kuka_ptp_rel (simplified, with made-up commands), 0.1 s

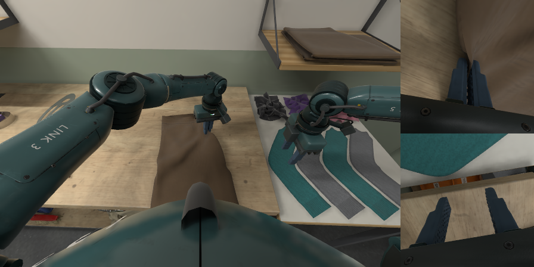R joints 106 61 -122 116 -91 71 142, 396 -278 762, 0 -1 -100, -100 -2 0, 46. L joints 85 -11 -118 38 107 -74 64, 552 -28 697, -2 8 -100, -29 95 9, 4. Torso joints 506. Base. Head 0 49. Camera 107 0 1185, 66 0 -75, 0 -100 0

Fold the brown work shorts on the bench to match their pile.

R: PTP_REL {A1 -0.01, A2 0.08, A3 -0.02, A4 -0.03, A5 0.00, A6 -0.03, A7 -0.11}
L: PTP_REL {A1 1.43, A2 1.49, A3 0.65, A4 2.40, A5 -0.06, A6 -0.39, A7 -0.21}
L: GRIP(0.0)
